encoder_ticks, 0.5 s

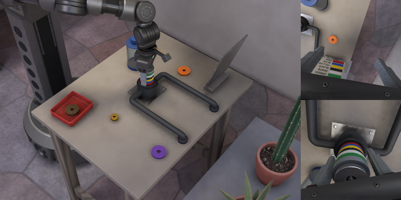R joints 103 -6 -124 61 -63 28 -39, 613 -34 87, 0 0 -100, 34 -94 0, 68. L joints 133 17 -132 77 -74 45 141, 591 251 326, 0 0 -100, 0 100 0, 110. Torso joints 692. Base. Camera 1276 -863 1119, -41 53 -74, 79 62 0
3216,1976,634,2748,1327,2361,1599,68,3557,2239,544,2923,1205,2564,3653,110,692,0,0,2048

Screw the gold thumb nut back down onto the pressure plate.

3261,1980,649,2761,1300,2391,1596,68,3558,2240,545,2925,1205,2563,3654,110,692,0,0,2048
